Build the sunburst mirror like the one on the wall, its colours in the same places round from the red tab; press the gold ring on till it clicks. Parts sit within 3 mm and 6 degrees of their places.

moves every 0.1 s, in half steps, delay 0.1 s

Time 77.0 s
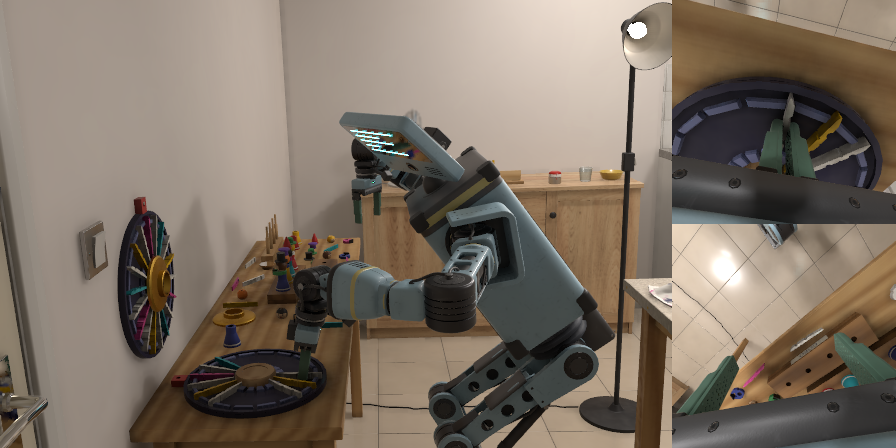C513 R518615775500600500446500416110e552590837 L470663599483598501490499400006e544608556

L500500500500500500507
hold
hold
L500490500
L503474501
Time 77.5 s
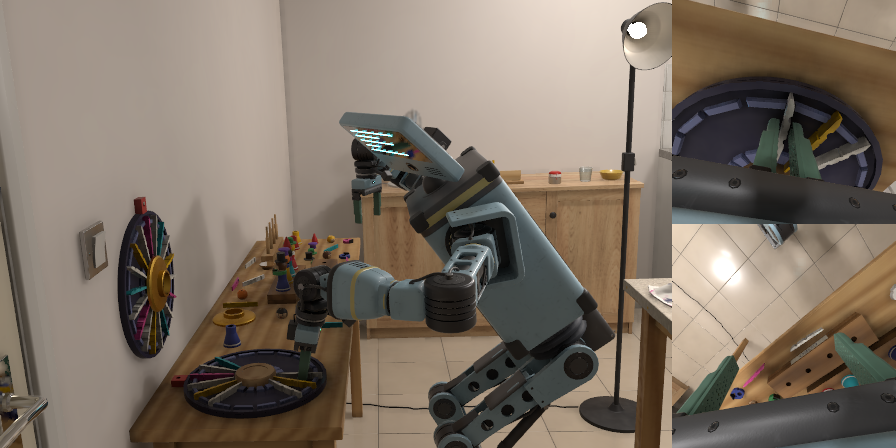C513 R518615775500600500446500416110e552590837 L470662599483598501490499400013e544608556

L506456517499500498511
L509446547
L510452575500498496500e452486521
L512470594501498493500e441488526
L512486603501498493500e432496535
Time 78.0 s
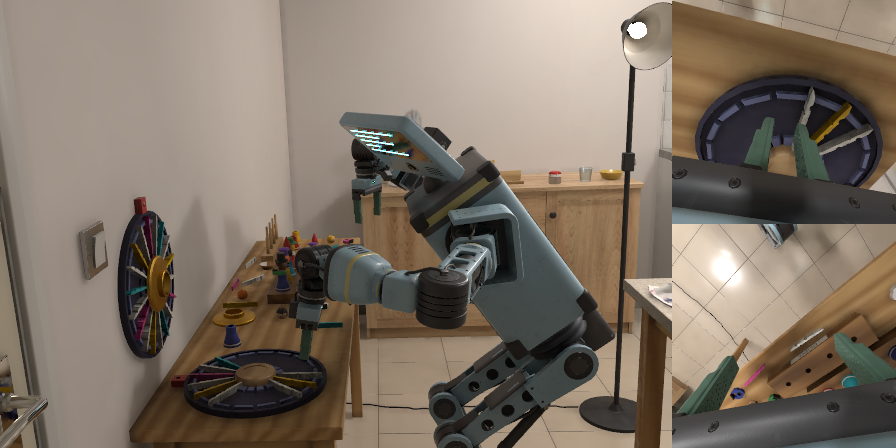C513 R518615775500600500446500416110e552591837 L472651611485599501491499400024e535605560

L511494606500498491500e424498545
L508496605500498491500e423496553
L510498604501498493500e426500558
L511500606501498493500e428500563
L511502606500498491500e428498572
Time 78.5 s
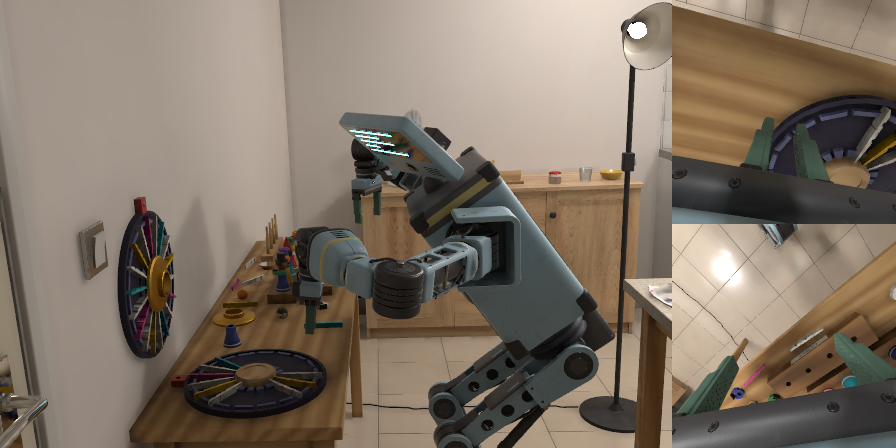C513 R518615775500600500446500416110e552591837 L474649637491600500493500400024e519605571

L510502604500498491500
L510504604501500493500
L508506605502500495500
L509512602500498496500
L508518585500498496500e463502576
